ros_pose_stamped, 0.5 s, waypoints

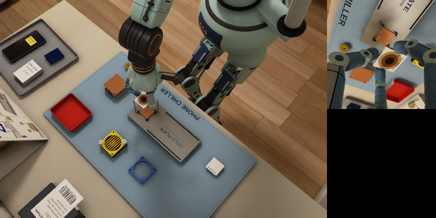R 425 194 125, 0 0 -100, 96 27 0, 32, tips 0 -13 145, 26 13 146, -26 13 146. Base. Camera 602 598 888, -23 -40 -89, -86 51 -1
pose: {position: {x: 0.4252, y: 0.1936, z: 0.1246}, orientation: {x: -0.603, y: -0.798, z: 0.000, w: 0.001}}
gripper: {position: 0.0316}
thumb: {thumb_x: 0.0000, thumb_y: -0.0131, thumb_z: 0.1446}
index: {index_x: 0.0263, index_y: 0.0131, index_z: 0.1462}
middle: {middle_x: -0.0260, middle_y: 0.0126, middle_z: 0.1461}
base: {forward: 0.0000, left: 0.0000, turn_left: 0.000}

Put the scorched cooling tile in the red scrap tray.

pose: {position: {x: 0.4892, y: 0.1570, z: 0.1417}, orientation: {x: -0.603, y: -0.798, z: 0.001, w: 0.001}}
gripper: {position: 0.0166}
thumb: {thumb_x: 0.0000, thumb_y: -0.0125, thumb_z: 0.1452}
index: {index_x: 0.0219, index_y: 0.0125, index_z: 0.1451}
middle: {middle_x: -0.0206, middle_y: 0.0119, middle_z: 0.1446}
base: {forward: 0.0001, left: 0.0000, turn_left: 0.000}
